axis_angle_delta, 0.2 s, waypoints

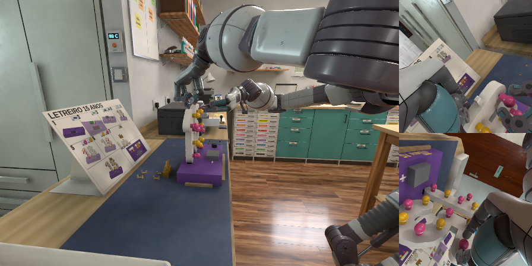R 761 -90 236, 97 11 -21, -11 99 -1, 12, tips 22 36 153, 24 81 155, 9 56 79. L 821 -24 249, 1 0 -100, -91 42 -1, 0, tips 30 -55 100, 26 -60 154, 8 -55 93. Base. Camera 683 716 354, 12 -96 -27, -99 -13 0

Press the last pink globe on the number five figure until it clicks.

right position: -0.4 0.0 0.0; gripper: 1.2; thumb: -0.1 -0.2 0.0; index: 0.0 0.0 0.0; middle: 0.0 -0.2 0.9
left thumb: 0.0 0.0 -0.1; index: 0.0 0.1 0.0; middle: 0.0 0.0 0.0
base: 0.0 0.0 0.0
